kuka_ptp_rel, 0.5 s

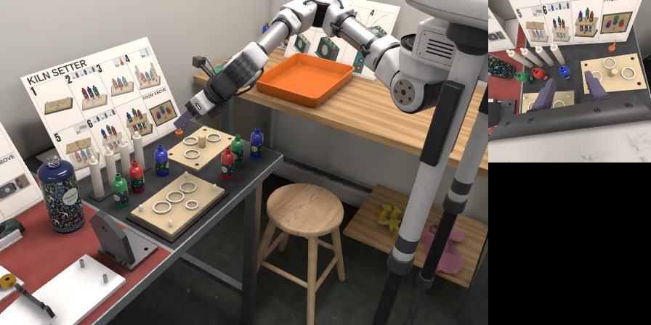R joints 15 107 -94 120 -121 78 96, 680 345 987, 65 21 -73, 30 -95 0, 56. Torso joints 634. Camera -136 999 1564, 56 -60 -57, -72 -69 3

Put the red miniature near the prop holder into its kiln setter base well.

PTP_REL {A1 -8.99, A2 -4.42, A3 -7.52, A4 -9.40, A5 -12.08, A6 -13.95, A7 -6.41}
